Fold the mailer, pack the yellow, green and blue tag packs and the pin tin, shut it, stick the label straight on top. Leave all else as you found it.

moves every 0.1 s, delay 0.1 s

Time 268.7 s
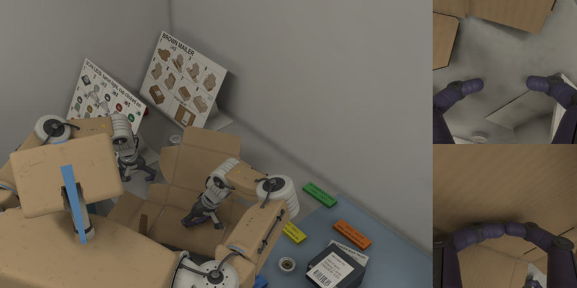C541 R480799492461591514419474448000t500492625i500506629e536713440 L432794539508597522401505514049t500533630i500468630e386705491

Rt500511494i500479482 L513499488499512500500
Rt500508496i500485489 L502496483498509500500
Rt500504498i500490494 L495495479497506501500
Rt500500501i500496498 L492495476496504501500
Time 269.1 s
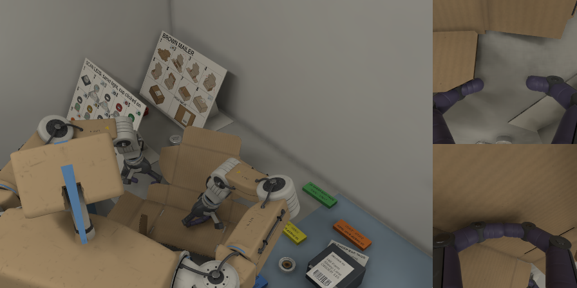C541 R480799492461591514419473447000t500493625i500504627e536713440 L437794533511598519404505529049t500533630i500468630e388704490

Rt500496502i500502501 L493497476496504501500i500501500
Rt500494503i500504502 L495498475495503502500
L499501474495502502500
L506501475496501502500
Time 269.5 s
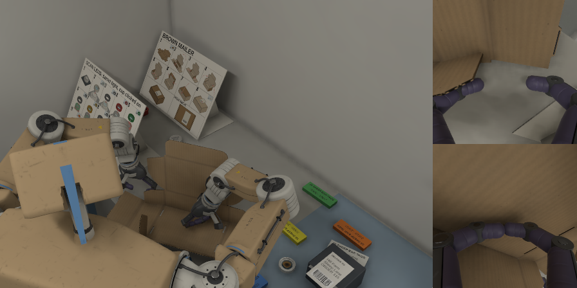C541 R480799492461591514419473448000t500492625i500506629e536713440 L434793523510599512406505533048t500533630i500468630e383701492

Rt500503500i500490494 L510500479497501502500
Rt500510495i500479484 L516496486e518497494
Rt500513493i500476480 L521493493500500500500
Rt500510495i500482486 L522494496
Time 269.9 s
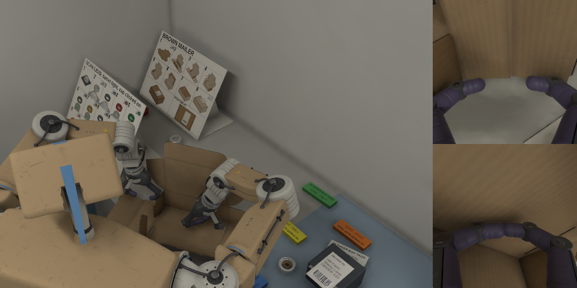C541 R480799492461591514419474448000t500492625i500504627e536713440 L439792516508599509406505534047t500533630i500469630e386701490

Rt500506497i500488492 L523499496501500500500i500498501
Rt500502500i500493497 L522504495
Rt500498502i500499500 L520506496502500500500i500498501
Rt500495504i500503503 L519507499502500499500i500498500
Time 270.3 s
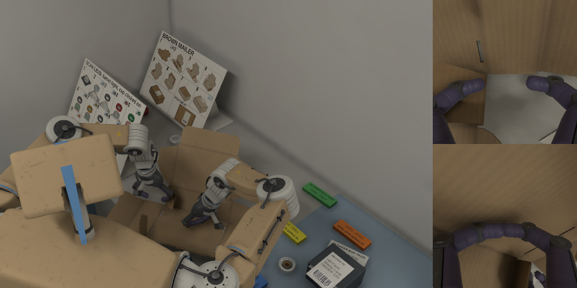C541 R480799492461591514419473448000t500492625i500504627e536713440 L449793515509599509406505534048t500533630i500469631e396702487

Rt500495503i500503502 L515506499i500498500
L494500495499500500500
Rt500498502i500496498 L470494490497500501500
Rt500506498i500485489 L457490491496501501500i500499500
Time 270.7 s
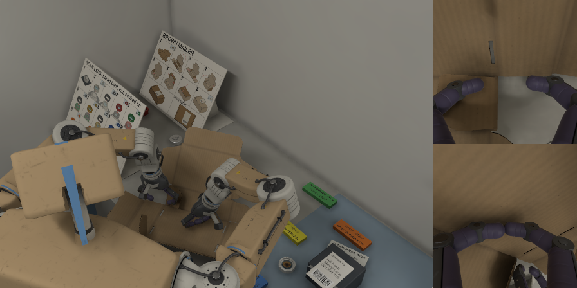C541 R480799492461591514419473447000t500492625i500507629e536713440 L450794513509599509406505534049t500533630i500467631e400705485

Rt500512493i500477480 L456490494497504500500e460486512
Rt500511494i500480483 L467491494500513497500i500501500
Rt500507496i500486490 L482492493502521494500
Rt500503499i500491495 L493493493504527492500
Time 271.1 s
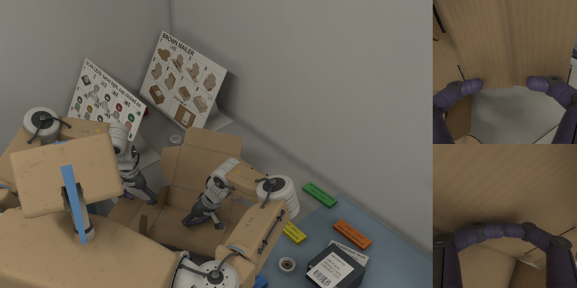C541 R480799492461591514419473448000t500493625i500504626e536713440 L435791510513599506412508546049t500533630i500467631e381698491

Rt500499501i500497499 L499494493506530490500
Rt500495503i500502502 L501495492506532489500
Rt500494504i500504503 L501495492506532489500
L502495492506532489500
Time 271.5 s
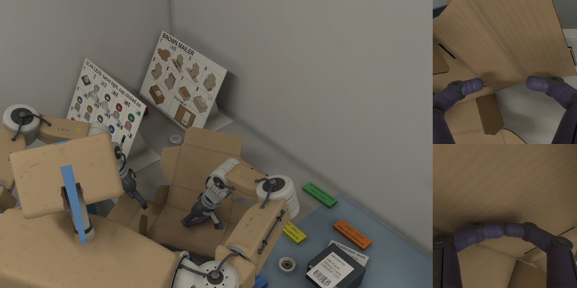C541 R480799492461591514419473448000t500492625i500505628e536713440 L435789507530595505443514581048t500533630i500468631e368697493

Rt500498502i500498498 L502495493506532488500e478502499
Rt500506498i500485489 L502495493506532488500e481503499
Rt500512493i500476480 L502494493507532489500
Rt500511494i500479483 L502494493507531489500
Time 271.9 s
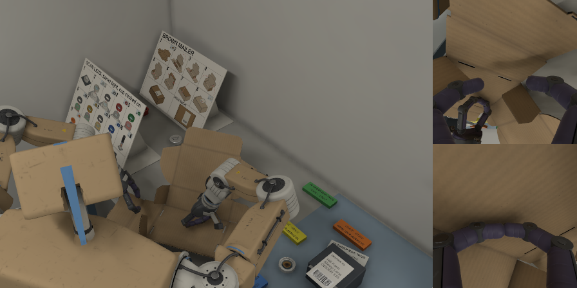C541 R480799492461591514419473448000t500492624i500504627e536713440 L437787504546589495490511599048t500533630i500468631e358698493

Rt500507496i500486490 L502495494506530489500
Rt500504499i500491495 L502496495504523492500
Rt500500501i500496499 L502497496503516495500
Rt500496503i500502502 L501498497502508497500
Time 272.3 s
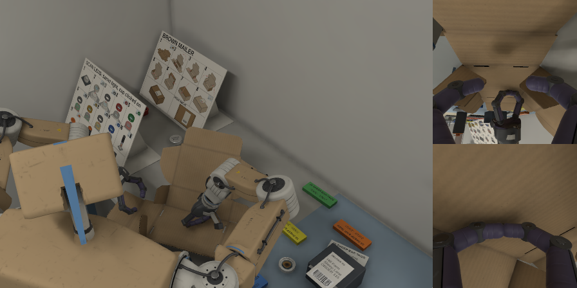C541 R480799492461591514419473448000t500492625i500504626e536713440 L438785502553583482529502596048t500533630i500468631e354700493

Rt500495504i500504503
Rt500495504
hold
Rt500503500i500490494
Rt500510495i500479484 Lt500509504i500491505
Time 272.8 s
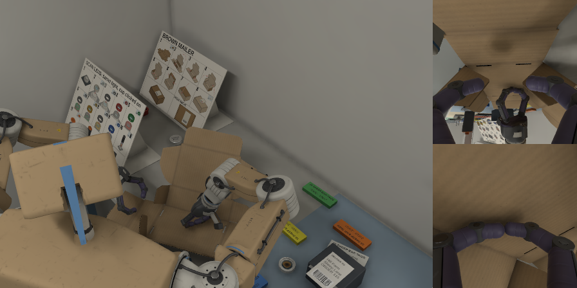C541 R480799492461591514419473448000t500492625i500507629e536713440 L438785502554582481533500594048t500533630i500468631e354700493

Rt500513492i500476479 L500499499t500531509i500468511
Ri500478481 Lt500550504i500444504
Rt500512492i500480483 Lt500555493i500441493
Rt500511492 Lt500541487i500461489
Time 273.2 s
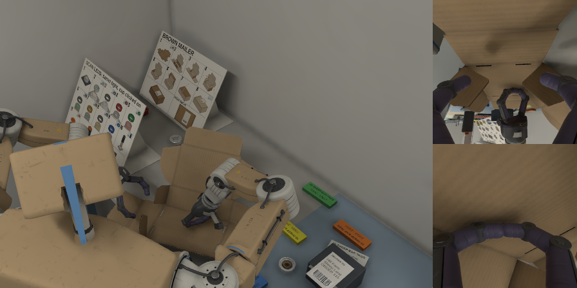C541 R480799492461591514419473448000t500493625i500503626e536713440 L438785502554582481533500594105t500561639i500439642e354701493

Ri500481483 Li500480489
Rt500510492 Lt500507495i500493495
Rt500509492i500482483
Rt500508494i500484486
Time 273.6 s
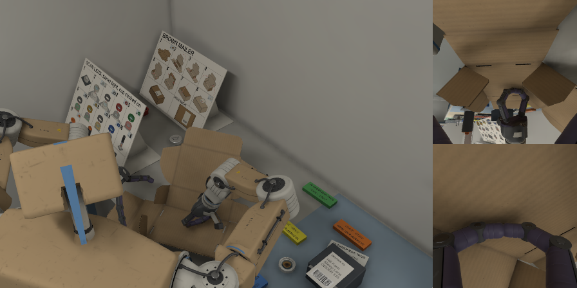C541 R480799492461591514419473448000t500493625i500504626e536713440 L438785502554582481533500594126t500601627i500399630e354700493

Rt500504497i500489491 L502502498499500499500
Rt500501500i500494496 L505507497499500497500
Rt500498502i500499500 L509514496498500495500
Rt500494504i500504503 L513519494498500493500
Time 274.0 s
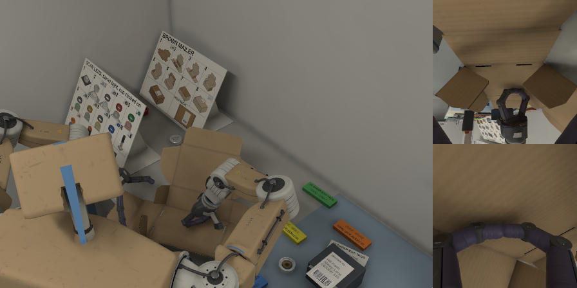C541 R480799492461591514419473448000t500492624i500503625e536713440 L439787501556581480533500594126t500601626i500398629e354702493

Rt500494505i500505504 L515521494498500492500
L515520494497500492500
Rt500499503i500497499 L515514494498499494500
Rt500506498i500484489 L515507494499499496500
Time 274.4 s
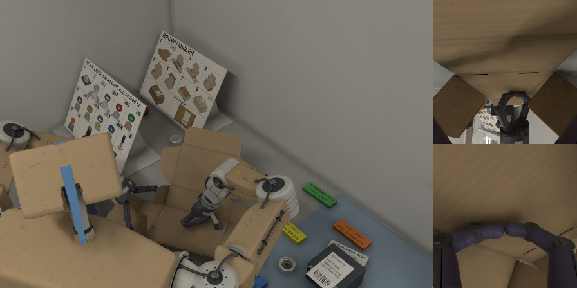C541 R479799492461591514419473448000t500491624i500508629e536713440 L445796499564573477534501594126t500601626i500398629e356713494

Rt500513494i500475480 L516504493499500497500
Rt500511495i500479483 L515503494e513507501
Rt500508497i500485490 L509501496e508502500
Rt500504499i500491495 L503499498500499499500e503500500
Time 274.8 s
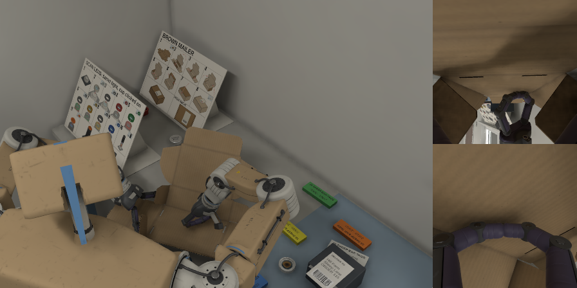C541 R480799492461591514419473448000t500493625i500503626e536713440 L452798497567570475533501594126t500601626i500398629e360718495

Rt500500501i500496499 Lt500501500
Rt500496503i500502502
Rt500495503i500504502 Lt500500501i500508505
Rt500495503 L500497498t500499500i500514509
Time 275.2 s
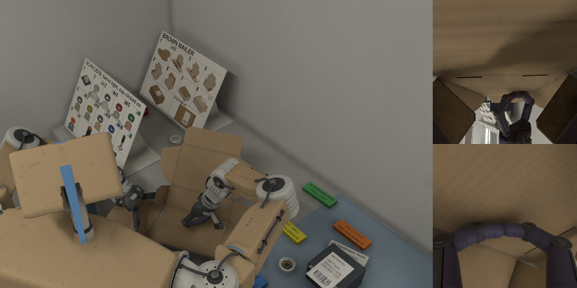C541 R480799492461591514419473448000t500492625i500505628e536713440 L452799496568569476533501594126t500602626i500397628e360718495

L500495498i500509506
Rt500503500i500490494 L501494499t500496503i500502502
Rt500510496i500479485 L501494500t500492506i500506505
Rt500513493i500476480 L500493499t500490507i500512508
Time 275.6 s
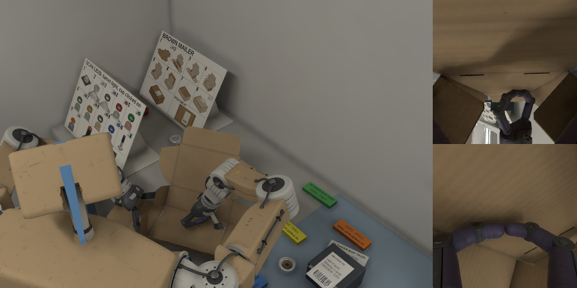C541 R480799492461591514419473448000t500492624i500506628e536713440 L452798496568569476533501594126t500600627i500404632e360717495

Rt500510495i500481486 L500492498t500492505
Rt500506497i500487492 L501492498t500492506i500514508
Rt500502499i500493496 L501493498t500493505i500512506
Rt500498502i500499500 L501494498500500500500t500489508i500516507
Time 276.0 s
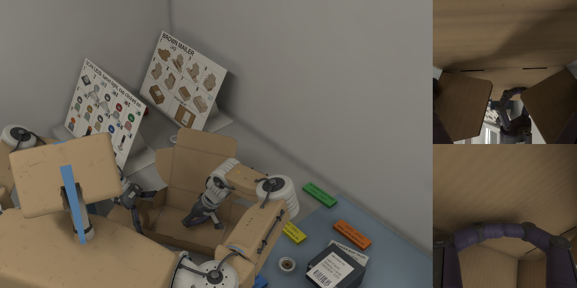C541 R480799492461591514419473448000t500493625i500504627e536713440 L451796496568569476533500594126t500593632i500410637e359716495

Rt500495504i500504503 Lt500488507i500516506
Rt500495503 Lt500489507
L503497499t500490505i500513505
Rt500498502i500496498 Li500512505
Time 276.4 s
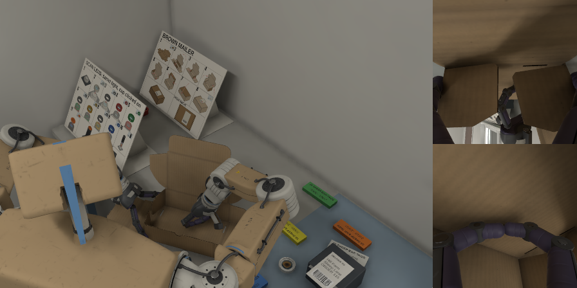C541 R480799492461591514419473448000t500492625i500507629e536713440 L451795496568569477533500595126t500586638i500418640e358715495

Rt500506498i500484489 Lt500493504i500513505
Rt500513493i500476479
Rt500512494i500479482 Li500514505
R499506496t500509495i500483486 Lt500494503i500515506
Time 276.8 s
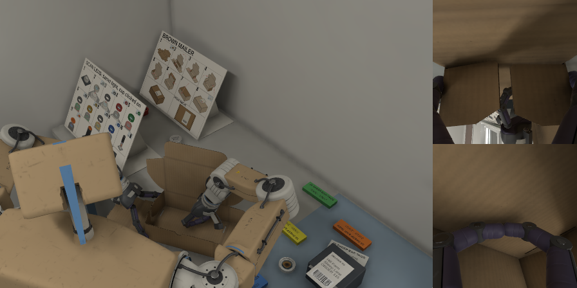C541 R480799492461591514419473448000t500492625i500504627e536713440 L451795496568569477533500594126t500584639i500419641e358715495

R499499496t500500499i500494495
R500491496t500485503i500516503 Li500515506
R505479496499502500500t500474503i500533504 Li500515506
R513469492499502498500t500473505i500533504 Lt500493504
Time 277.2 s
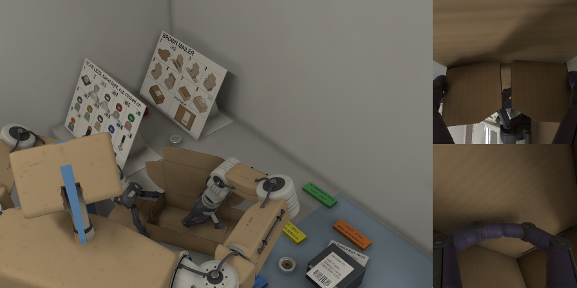C541 R480798492461591513419472448000t500490625i500504627e536713440 L452795496568569476533500594126t500584639i500421642e358715495

R525470485497502495500t500483503i500522502e510473490 Lt500482509i500524509
R537475479496502492500t500493502i500508500
R541478476496501491500t500498502 Lt500481509i500524509
R542479475495502491500t500501501i500499500
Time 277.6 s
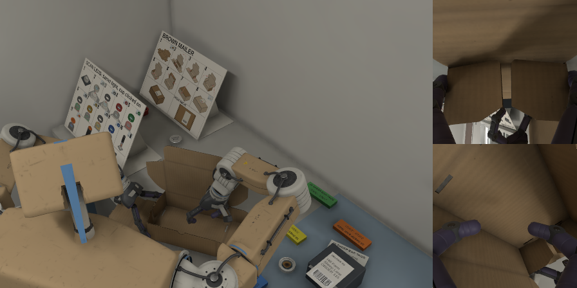C541 R490786486468594512415477452055t500463630i500535631e542702435 L452794496568569476533500595126t500583641i500421643e358715495

R541482475494508491500t500503499
R538486476494515491500t500503499i500498500 Lt500483507i500527508
R533492477493523492500
R529497477493530493500t500501500
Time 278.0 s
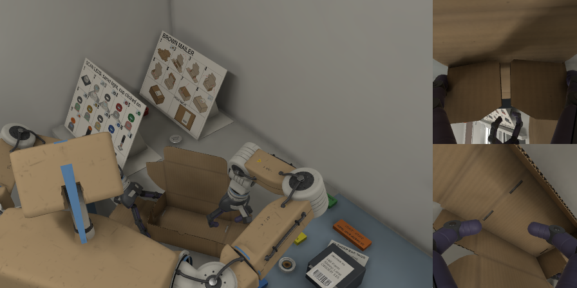C541 R508779476481598508408485464053t500465630i500534631e549695426 L452794496568569476533500594126t500583642i500421644e358715495

R528499477493534494500i500499500e507496489
R528500478493533494500t500501500e505492490
R526504475494528495500t500501500i500499500e507494488
R522511471496521496500i500499500e512502485
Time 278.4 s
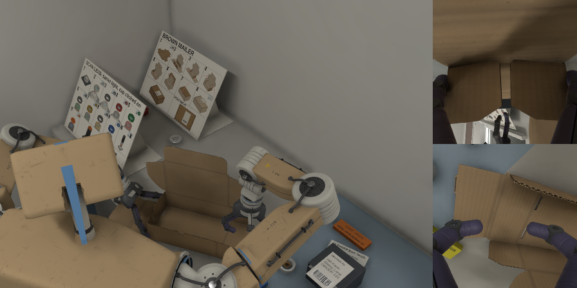C541 R521779466493600504401492512050t500466630i500533631e553693420 L452794496568569476533500594126t500583642i500421644e358715495

R519521465498512499500e518512479 Lt500484506i500528508
R514527463499504501500
R500522470
R486516478500500500500
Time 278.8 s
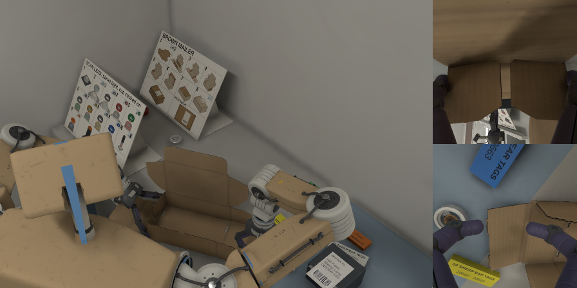C541 R529788452495600502405495532049t500467630i500533631e561697411 L452794496568569476533500594126t500583641i500421644e358715495

R477508493
R476503506
R485500517
R495499523
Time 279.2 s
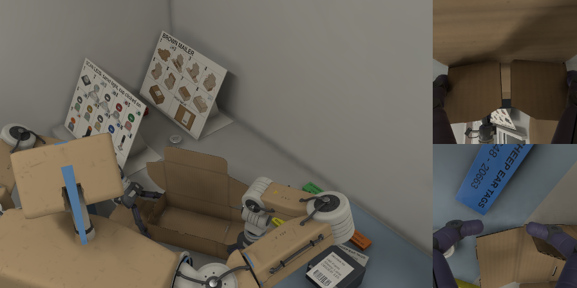C541 R522793449495600502405495532049t500467630i500533631e560699414 L452794496568569476533500594126t500583641i500421644e358715495

R495500524
R489502523 Lt500484507i500529508
R486499522
R485494520
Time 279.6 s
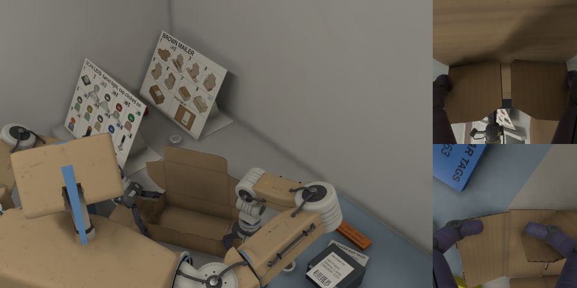C541 R519794459495600501405495532048t500467630i500531631e554700422 L452794496568569477532500595126t500584641i500422644e358715495

R484492519
R482493518
R478499512i500508501e481498518
R477505503i500507501e483500516
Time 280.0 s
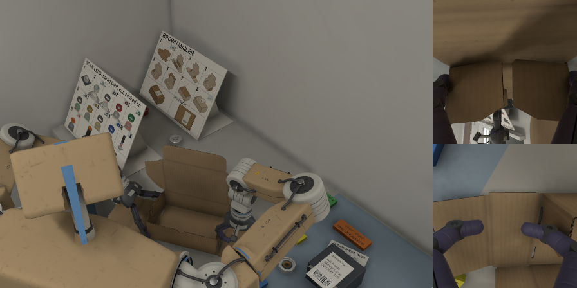C541 R513791467494600502405494532045t500467630i500528630e549699428 L451794496568569477532501595126t500585640i500423645e358715495

R479509499
R484509497
R502501499
R520494500
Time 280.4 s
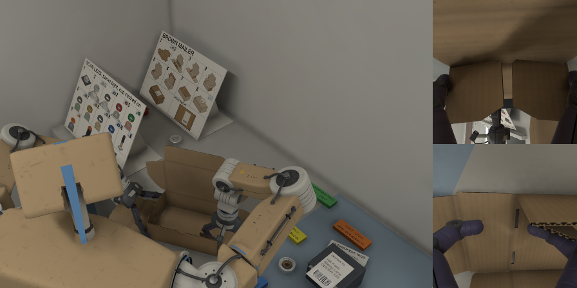C541 R504795468495600501405495532051t500467630i500534631e543701434 L451794496568569476533500594126t500585640i500423645e358715495

R530491496i500499500
R531492490
R524493489i500498500
R515495492
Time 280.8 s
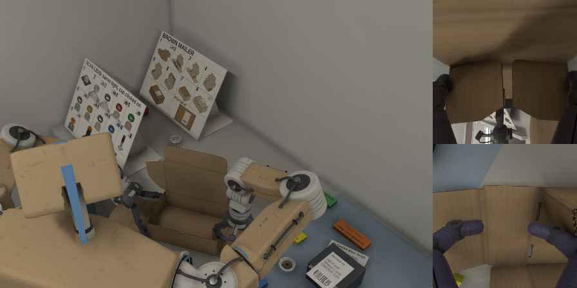C541 R515792467495600502405495532051t500467630i500534631e549699428 L452794496568569476533500594126t500585640i500423645e358715495

R507497496i500498500
hold
hold
hold
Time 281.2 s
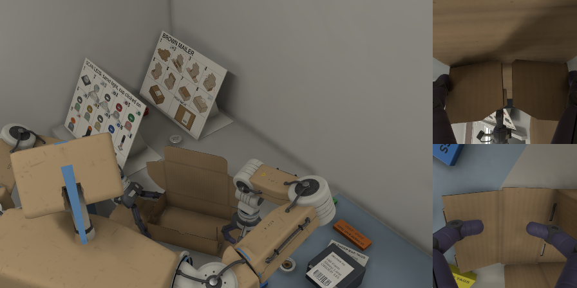C541 R519791465495600502405495532049t500467630i500532631e552699424 L452794496568569476533500594126t500585640i500423645e358715495

hold
R500499499
R501499499
hold
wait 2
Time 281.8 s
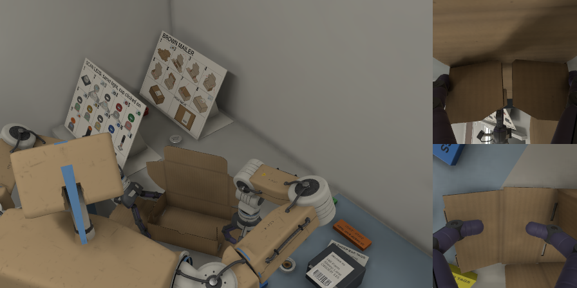C541 R520791465495600502405495532049t500467630i500532631e552699424 L452794496568569476533500594126t500585640i500423645e358715495

R508498503
R519498509500500499500
R532498516500500497500
R540497522500500497500
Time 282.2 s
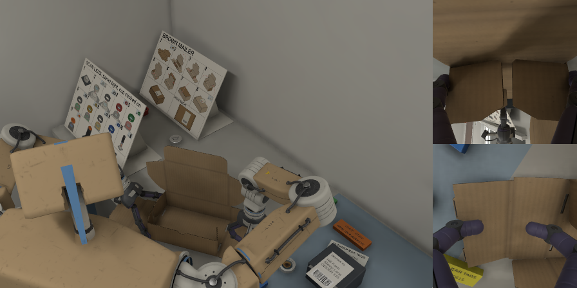C541 R525791468496600501405496532049t500467630i500532631e552699424 L452794496568569476533500594126t500585640i500423645e358715495

R540497530505500497500e495499505
R533499536511500497500
R519501539513500498500
R507502538513500498500
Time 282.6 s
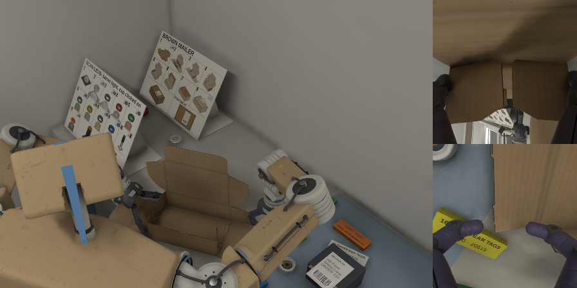C541 R541791482499599510405496532049t500467630i500532631e551699425 L452794496568569476533500594126t500585640i500423645e358715495

R490502528509500498500
R477502513
R475500497499500500500
R480499485496500501500
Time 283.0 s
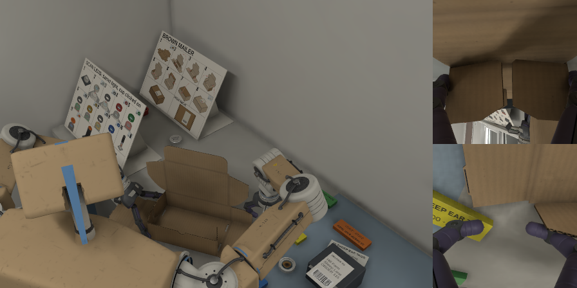C541 R537793492501598519405495532049t500467630i500532631e548702429 L452794496568569476533500594126t500585640i500423645e358715495

R479500481495500502500
R477502482495500502500i500500499
R475500485496499502500i500501499e493498506
R475497489496499501500
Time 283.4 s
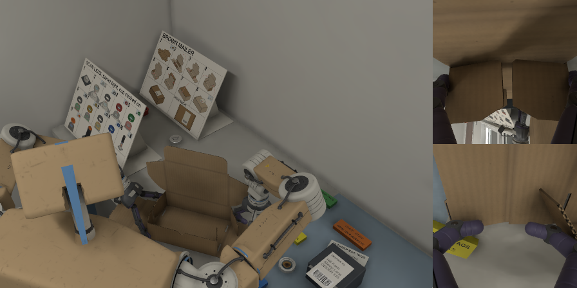C541 R528793485498599512405495532048t500467630i500531631e548702430 L452794496568569476533500594126t500585640i500423645e358715495

R476493493497500501500
R475493496498500501500i500503501
R475497502i500505501
R477504508i500505501
